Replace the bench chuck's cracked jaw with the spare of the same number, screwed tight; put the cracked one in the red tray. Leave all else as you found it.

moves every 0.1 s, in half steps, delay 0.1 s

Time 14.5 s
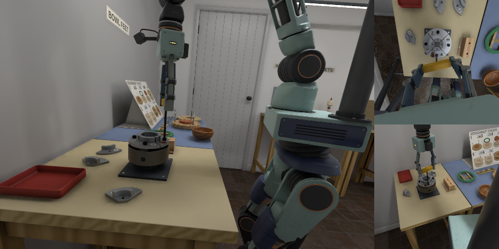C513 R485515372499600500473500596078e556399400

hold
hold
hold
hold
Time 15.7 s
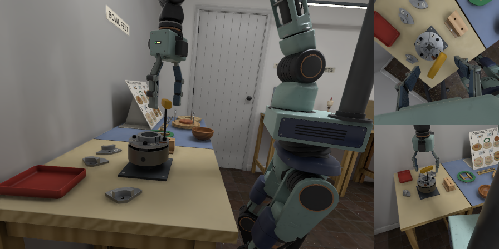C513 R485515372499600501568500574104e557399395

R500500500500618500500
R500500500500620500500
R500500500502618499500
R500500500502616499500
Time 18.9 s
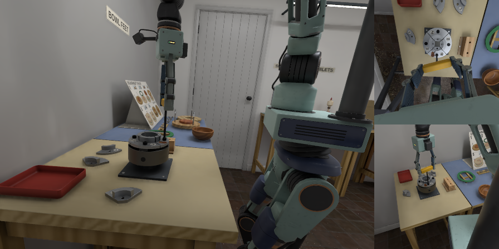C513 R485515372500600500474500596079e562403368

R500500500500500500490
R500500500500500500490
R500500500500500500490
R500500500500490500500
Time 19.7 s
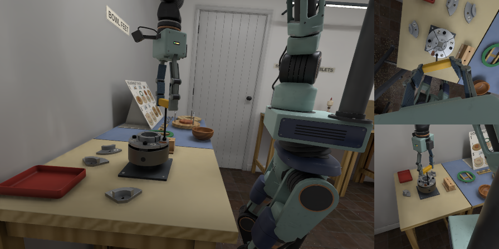C513 R485515372500600500433500574079e562402371

R500502500498384501500
R500502500498382501500
R500502500497384499500
R500502500497382499500e492496518
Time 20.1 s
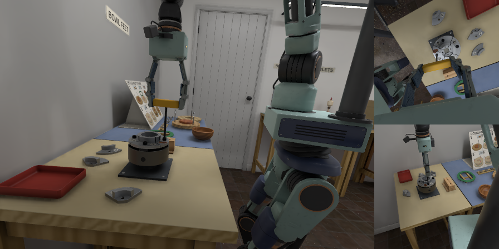C513 R485515373500600500400500495079e561400378

R499502498497384499500
R501502497500382500500
R501502497497380499500
R500502500497382497500
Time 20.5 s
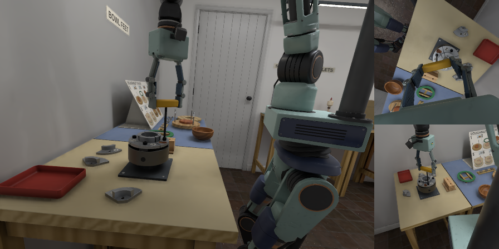C513 R485515373499600501440500420079e560399382

R502502499497382497500
R502502499497380499500
R502502499497382499500
R502502499499382498500
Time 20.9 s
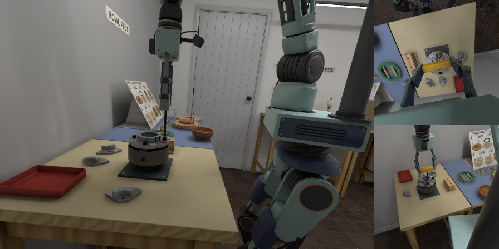C513 R485515373499600500525500403079e559399387

R502502499499382498500
R502504499499382496500
R502504499499384496500
R502504499501382497500e493502509
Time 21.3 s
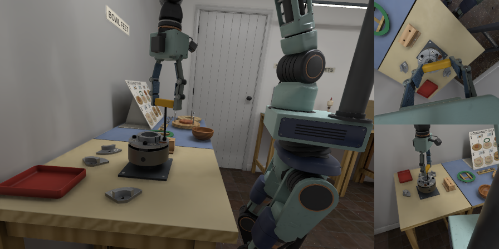C513 R485515372499600500591501459079e558398391

R503504501501384497500
R503504501501384497500
R501504502499382498500
R501504504499384498500
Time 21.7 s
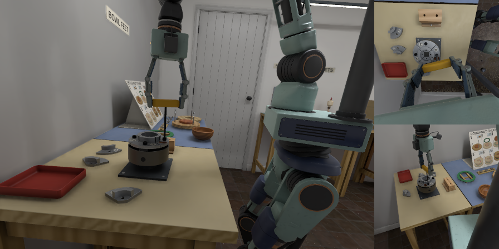C513 R485515372499600500589501545079e557399395

R501504502501382497500
R501504502502382499500
R501504502500384500500
R501504502500390500500
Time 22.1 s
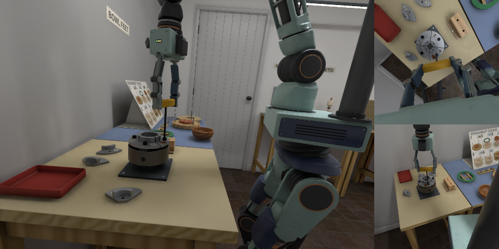C513 R485515372500600499522501598079e556399399

R499504503500410500500e495504509
R499504503500438500500
R499504503502470499500
R498504501502492499500
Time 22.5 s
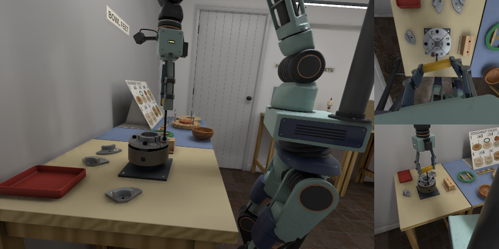C513 R485514372500600499474501596079e555399401

hold
hold
R501504502501502502525
hold
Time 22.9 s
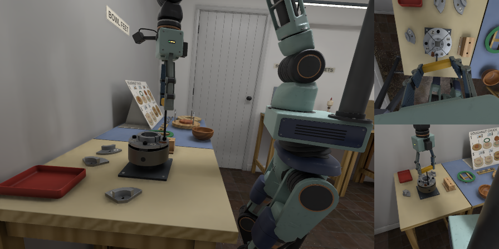C513 R485515372500600500473500596083e555399401

hold
hold
hold
hold
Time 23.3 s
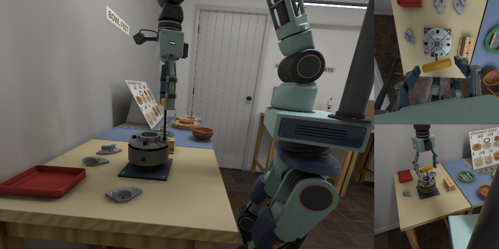C513 R485515372500600500473500596104e555399401

R498500501500510500500
R498500501500536500500
R500500500500566500500
R500500500500594500500
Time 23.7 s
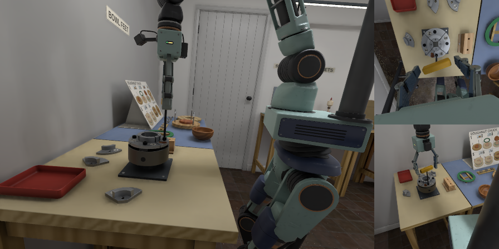C513 R485515373500600500500500600104e555399400

R502500499500608500500
R500500500500618500500
R500500500502618499500
R500500500502616499500
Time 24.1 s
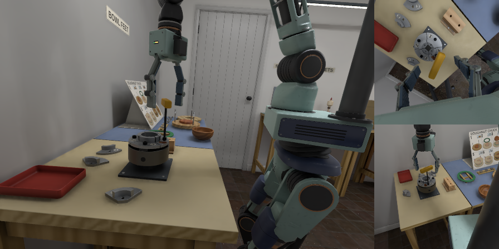C513 R485515373500600500576500565104e556399396

R499500498500616500500
R500500500500618500500
R500500500502616499500
R500500500502616499500e506500476
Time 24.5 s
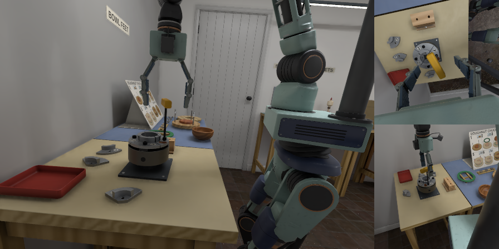C513 R485515372500600500599500483104e557399392

R500500500500618500500
R500500500500618500500
R500500500502616499500
R500500500502616499500
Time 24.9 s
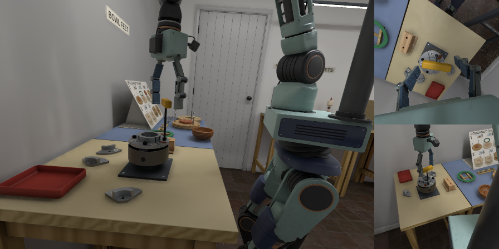C513 R485515373500600500548500412104e558399388

R500500500501616502500
R501500502501616502500
R500500500500616500500
R500500500502618499500e504504473
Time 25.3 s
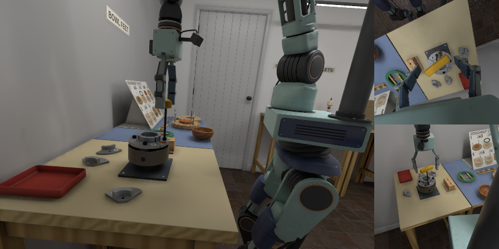C513 R485515373500600500463500407104e559399384

R500500500502618499500
R500500500500616500500
R500500500500616500500
R500500500500616500500
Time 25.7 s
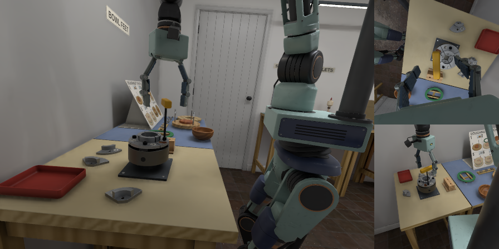C513 R485515373500600500404500471104e560400379

R500500500502616499500
R500500500502616499500e507508469
R500500500503618501500
R500500500502620499500
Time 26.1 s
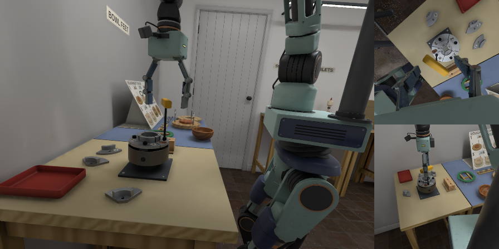C513 R485515373500600500417500555104e561402373

R500500500500610500500
R498500501501588502500
R500500500500562500500
R500500500500530500500
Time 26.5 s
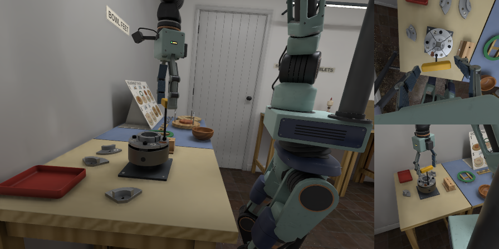C513 R485515373500600499470501595104e562403368

hold
hold
R502500499500500500460
R500500500500500500460
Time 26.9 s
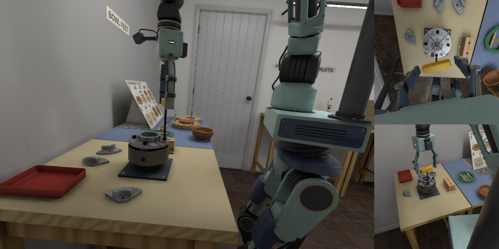C513 R485515373500600500474500596103e562403368

R500500500500500500460
R500500500500500500460
R500500500500500500460
R500500500500500500490
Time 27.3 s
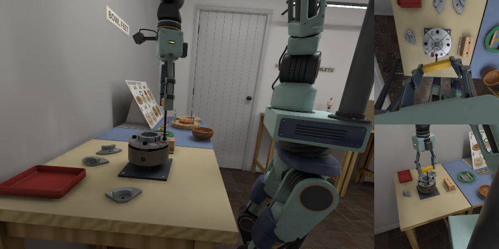C513 R485515373500600500474500596079e562403368

R500500500500498500490
R500500500500476500490
R500502500500450500500
R501502502500420500500
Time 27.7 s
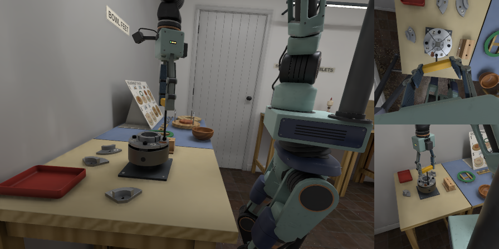C513 R485515373500600500456500590078e562402370

R501502502499396498500
R501502502499386498500
R501502502499382498500
R501502502500382500500e495494519
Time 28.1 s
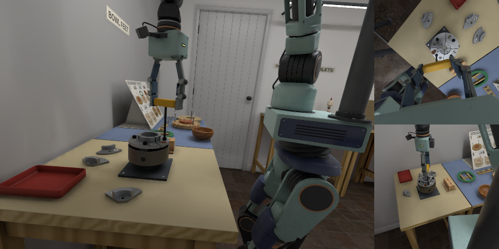C513 R485514373500600500404500528078e561401376

R501502502500384500500
R501502502500384500500
R501502502499382498500
R501502502501382497500
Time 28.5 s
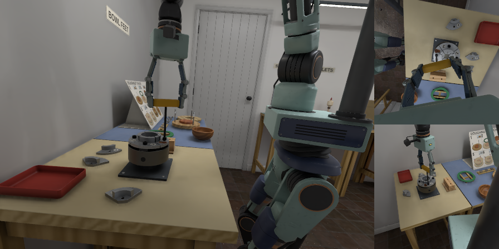C513 R485514373500600499424499435078e560399381

R501502502502384499500
R501502502500382500500
R501502502499382498500
R501502502502382499500
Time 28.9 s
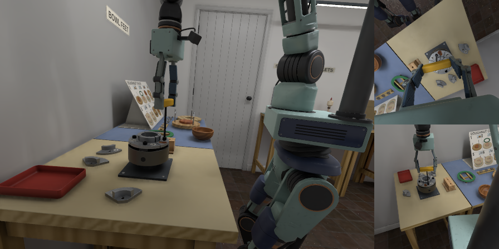C513 R485514373500600499491499400078e559399386

R501502502502380499500
R501502502502384499500
R499504503502382499500e493502509
R499504503502382499500
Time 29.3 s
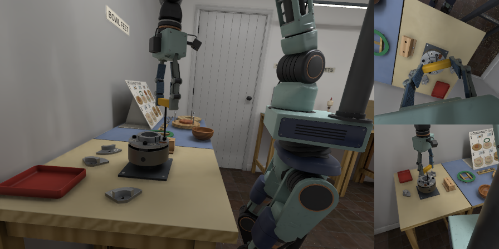C513 R485514372500600499572500431078e558399390

R499504503502382499500
R499504503500382500500
R499504503500382500500
R501504502501382502500
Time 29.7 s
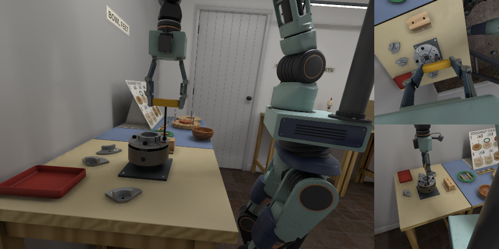C513 R485514373500600499599500513078e557399394

R501504502501382502500
R499504503500382500500
R498504501502382499500
R498504501502382499500e494502511
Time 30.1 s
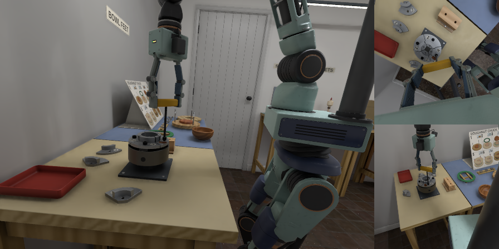C513 R485514373500600499553500585078e556399398

R501504502500384500500
R501504502500400500500
R501504502500424500500
R499504503500454500500
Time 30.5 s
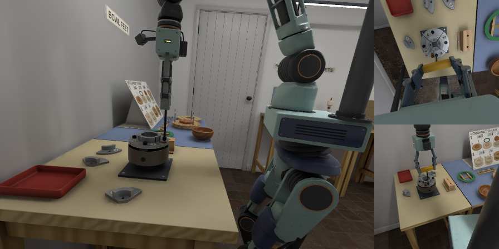C513 R485514373500600499480501598078e555399401

hold
hold
R500504500
R500504500503500501525
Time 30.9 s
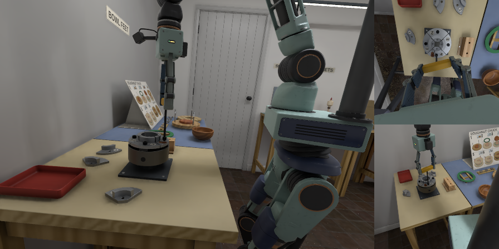C513 R485514373500600499473501596078e555399402

hold
hold
hold
hold
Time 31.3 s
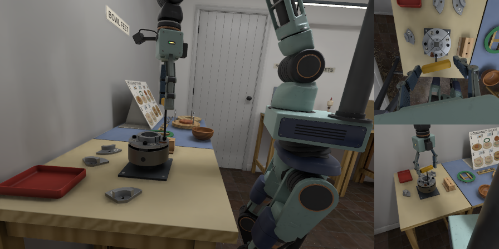C513 R485515373500600500473500596104e555399401

hold
R500500500500502500500
R500500500500524500500
R500500500500550500500
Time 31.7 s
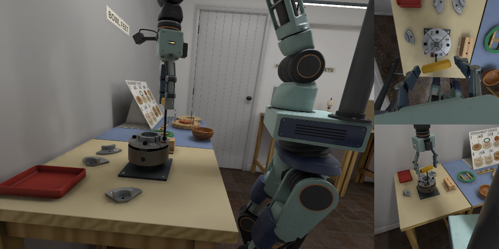C513 R485515373500600500480500598104e555399401

R500500500500580500500
R500500500500604500500
R500498500500614500500
R500498500500616500500
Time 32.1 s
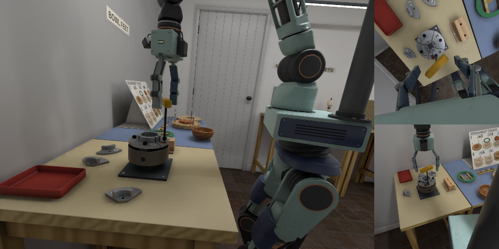C513 R485515373500600500550500587104e556399398

R499500498500616500500
R500502500502616499500e505500474
R500500500502618499500
R501500497500618500500
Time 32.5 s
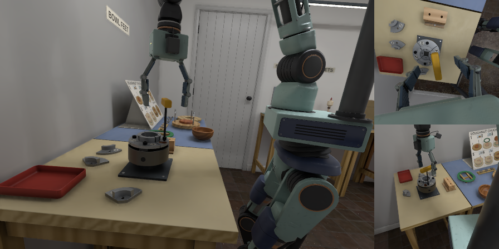C513 R485515373500600500599500516104e557399393

R500500500500616500500
R501500502502616499500
R500500500502618499500
R500500500502618499500
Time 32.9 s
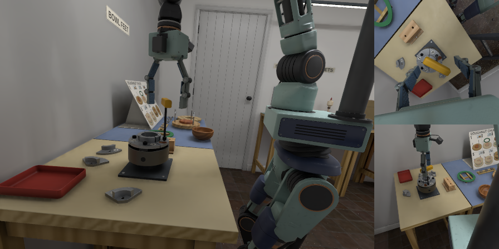C513 R485515373500600500574500433104e558399390

R502500499500616500500
R502500499500616500500
R500500500500618500500
R500500500502620499500e505504474
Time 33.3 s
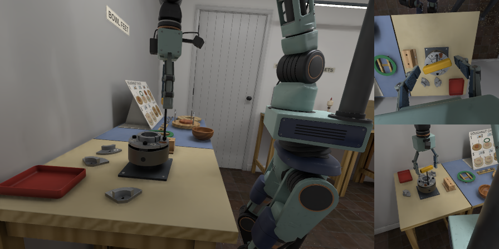C513 R485515373500600499496499400104e559399386

R500500500502618499500
R499500498502616499500
R500500500501618502500
R500500500501618502500
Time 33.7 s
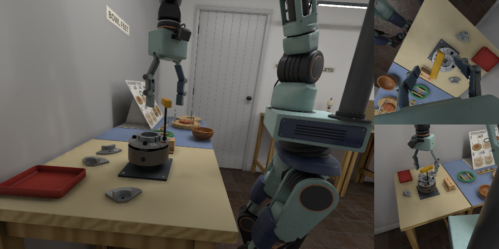C513 R485515373500600500413500450104e560400381

R502500499500618500500
R500500500502616499500e503506471
R500500500502616499500
R499500498500616500500
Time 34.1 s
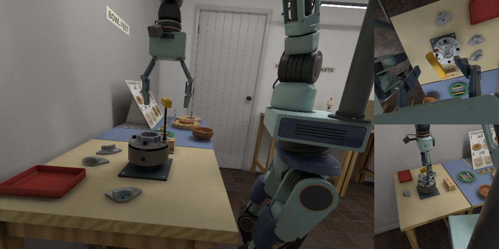C513 R485514373500600500403500525104e561401376

R500500500500620500500
R500500500502618499500
R500500500502598499500
R500500500500578500500e504510473
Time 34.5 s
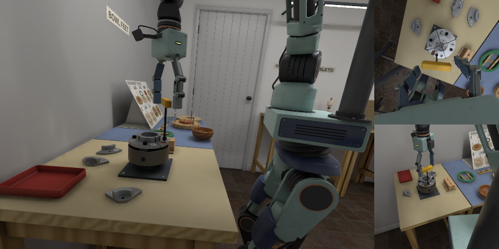C513 R485514373500600500454500589104e562402370

R500500500500546500500
hold
hold
R501500502500500500460
